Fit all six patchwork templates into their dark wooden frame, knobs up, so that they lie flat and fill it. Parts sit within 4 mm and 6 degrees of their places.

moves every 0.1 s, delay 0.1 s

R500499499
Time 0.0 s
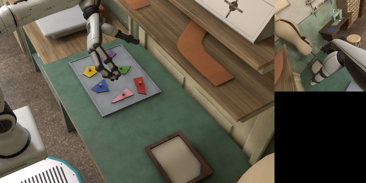C547 R487680458580554474459519411136t521485675i530648677m506649678r482650673l460647646e366651442

Ri499500500m500498500
R499500499i497500500m500473498r500485502l500497502
Ri494500500m501437479r501441491l502469509
Ri493500499m502422446r502416458l509424494
Rm503443439r503428424l511413455
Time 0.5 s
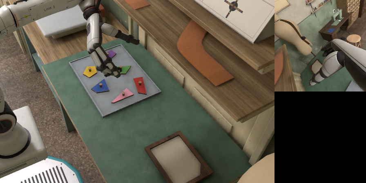C547 R487680458580554474459519411119t521485675i525648677m506601667r483609671l461628653e366651442

Rm502476456r501467433l506444432
Rr501494464l502484451
Rm500498491r501500491l501501481
Ri499501500m500500493r501500497l501501494
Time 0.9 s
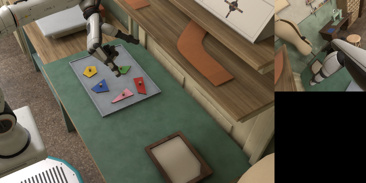C547 R487680458580554474458519411097t521484675i522643678m509562612r485557596l469554590e366651442

R500499499500498501500t500506501i499496500l501501495
R499499500501496503500t500511501i500490500r500500499l500501496
R498499500502493506500t500513501i500488500
R498499500502489508500t500513500i500489500
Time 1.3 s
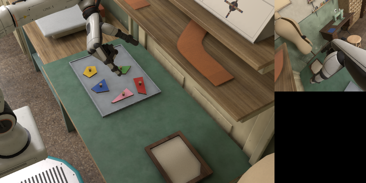C547 R486681459579558480463518409081t522495677i522633678m509562605r486557594l470555585e365650441

R498499499503486509500t500512500i500488500
R498499499503485510500t500513500i500488500
R498500501503484510500t500513500i500489500
R498502501502484510500t500512500i500488495
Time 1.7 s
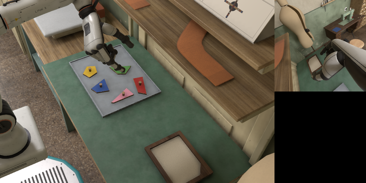C547 R486681460573568496478518404061t522508677i521620678m509562605r486557594l470555585e360650437

R498502501502483509500t500510499i500488489
R498503502502483508500t500509494i501488482
R497504502502483507500t500510486i502489483
R498504502502483506500t500509485i502490490
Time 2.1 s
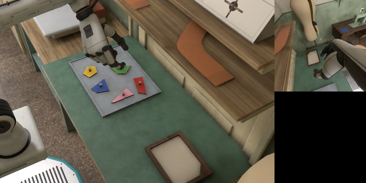C547 R485683462561577515501519402039t522522673i522603663m509562605r486557594l470555585e355650433

R498504502502482505500t500503491i502491496
R497506503501482505500t501506490i500497499
R497507504501482504500t502510493i500496500
R498508504501481503500t502511494i500498500
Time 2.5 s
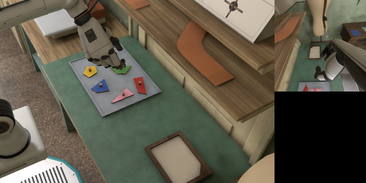C547 R483686464548582532525522406025t522531658i524595656m509562605r486557594l470555585e349650430

R497508504501482502500t499497503m500500499r500500499l501500499
R497509505501482501500t499496501i500498499m500500498r500501498l501501498
R497509506501481500500t500500499i500499500m500500501r500500501l501500500
R496511506500481499500i500499500m500501500r500501500l500500499
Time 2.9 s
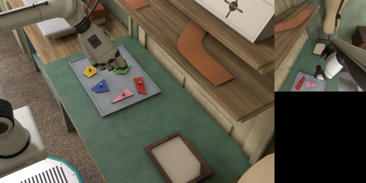C547 R482690467535582544550524417022t523533657i524593656m509562604r486557592l470556584e344651429

R497511506500482497500t502506498m500500502r500500501l500500501
R498512508501482496500t501503500m500501500l500500499
R501512509500482496500m500500499r500500499l500500499
R504512511500482494500m500500497r500500498l501500498
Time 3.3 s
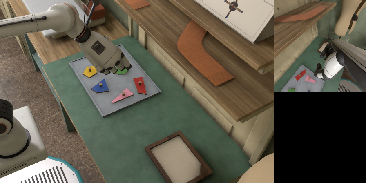C547 R480696472523581553575520437016t524539655i524593657m509562604r486557593l470556584e339652429

R506513512500483493500t500501500m500500501r500500501l501500501
R506514512500484492500
R506514513499485490500
R505515514499485489500
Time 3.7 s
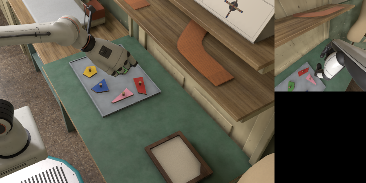C547 R483701477518580557589512455015t524540655i524592657m509562605r486557594l470555585e338652430

R503516516498486488500
R503518517498487487500
R501519518497488486500
R499521520495489486500
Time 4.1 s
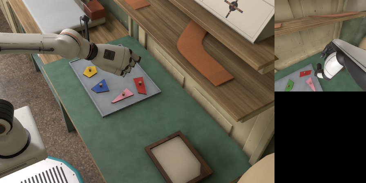C547 R484708484520579558597493475015t524540655i524592657m509562605r486557594l470556585e338652430

R495523522494490486500
R492526524492491486500
R488527524491492487500
R484529526489492488500
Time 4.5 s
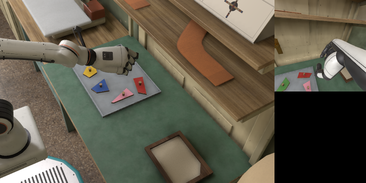C547 R483718494528581551596471492015t524540655i524592657m509562605r486557594l470556585e338652429

R481528524488494490500
R480525521489495492500
R479524518488495494500
R475526516486495495500
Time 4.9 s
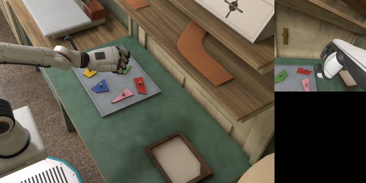C547 R476730502537584539590457507015t524540655i524592657m509562605r486557594l470556585e339652425

R471530514484494495500
R470530510483494496500
R472529507483495497500
R477527507483495498500
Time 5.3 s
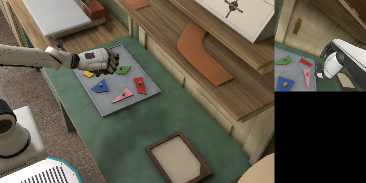C547 R464743506541589520586455524015t524540655i524592657m509562605r486557594l470556585e341652422

R482526510482494499500
R488523513482495500500
R491522516482495500500
R493521517482495500500
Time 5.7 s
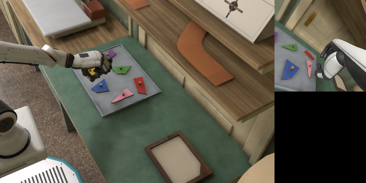C547 R457754510543590498582462542015t524540655i524592657m509562605r486557594l470556585e348651424

R493519516482496500500
R493519516482496501500
R493520515482496501500
R493520515482496501500
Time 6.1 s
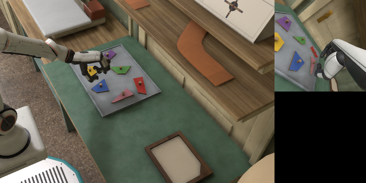C547 R454763516543587476579476556015t524540655i524592657m509562605r486557594l470556585e358650437

R493519515483497501500
R493518514484497501500
R494515511486497502500
R496511508489498502500
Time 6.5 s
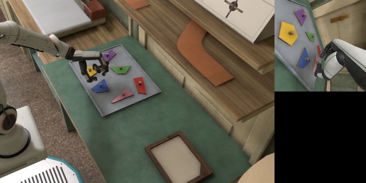C547 R451771521544578456577493563015t524540655i524592657m509562605r486557594l470556585e365652452

R498507505493499501500
R498504502
hold
R500499499500500500500
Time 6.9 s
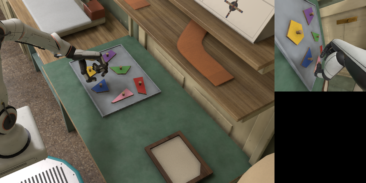C547 R450774523543575449576500565015t524540655i524592657m509562605r486557594l470556585e368654460

hold
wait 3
R500499498
R501498497
hold
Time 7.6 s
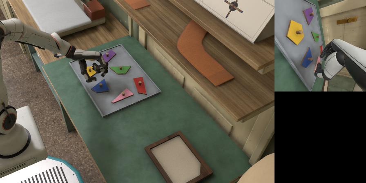C547 R450773523543575449576500565015t524540655i524592657m509562605r486557594l470556585e368654460

R500499499
hold
hold
R501506499500502500500
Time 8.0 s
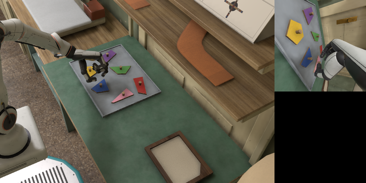C547 R450773523543575449576500565015t524540655i524592657m509562605r486557594l470556585e368654459

R503512500500505500500
R504518501500506500500
R504520501500506500500
R502522500500504500500
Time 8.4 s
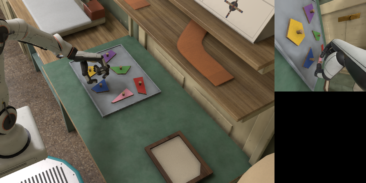C547 R451779523539575446581500559015t524540655i524592657m509562605r486557594l470556585e371658468

R501520499500502499500
R500516499
R500510499501500500500
R500505499
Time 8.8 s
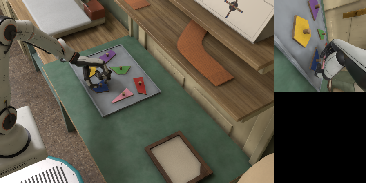C547 R452787523538574444583500556015t524540655i524592657m509562605r486557594l470556585e373660473

hold
hold
Rt500502500i500497500
Rt501504500i501495500
hold
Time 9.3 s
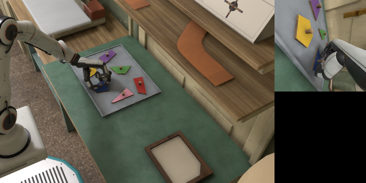C547 R452788523538575445583500556015t524541655i524592657m509562605r486557594l470556585e374661473

Rt501504500i501495500
Rt500503500i500495500
Ri500495500
Rt500503500i500495500
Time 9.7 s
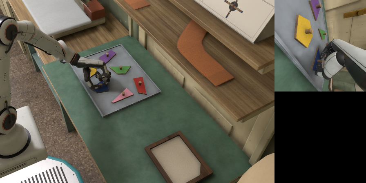C547 R452788523538575445583500556008t525545655i525586657m509562605r486557594l470556585e374660473

Rt500498500i501495500
Ri501495500
Ri501494500
Ri500494500
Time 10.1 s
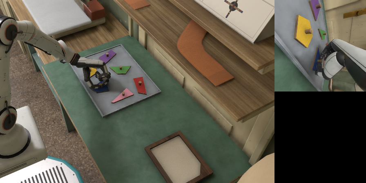C547 R452788523538575445583500556006t524544655i526581657m509562605r486557594l470556585e374660473

Ri500494500
Rt500504499i500499499r500500499l500500499
Rm500500498r500500498l500500498
Rm500500497r500500497
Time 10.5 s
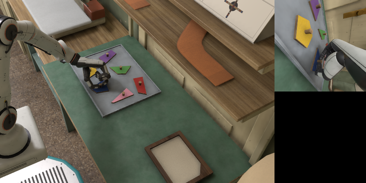C547 R452788524538575445583500556004t524544655i526577657m509562605r486557594l470556584e374660473

Rl500500498
Rt500502500m500500498r500500498
hold
hold
R500491498
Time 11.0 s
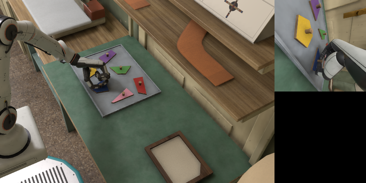C547 R451788523538575445583500556003t524545655i526578657m509562602r486557590l469556582e374660473

R502481496500499500500
R506472491500498500500
R510469484500496500500
R517474475500493500500
